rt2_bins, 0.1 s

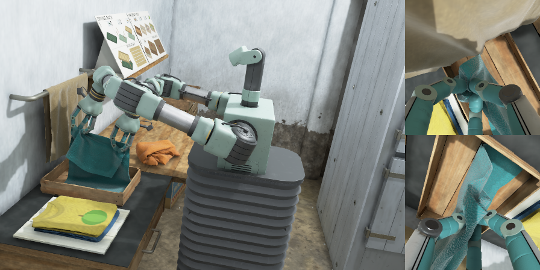R 504 16 990, 30 0 -95, 0 100 0, 2, tips 0 -9 148, 8 5 148, -6 7 146. L 667 16 1045, 44 0 -90, 0 -100 0, 7, tips 0 3 146, 7 -12 146, -15 -4 143. Base. Camera 51 1342 1593, 9 -93 -35, -98 -14 11

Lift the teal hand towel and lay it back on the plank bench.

0 128 124 124 128 128 128 190 128 128 128 128 128 128 128 128 128 128 124 124 128 128 128 215 128 128 128 128 128 128 128 128 128 128 128 128
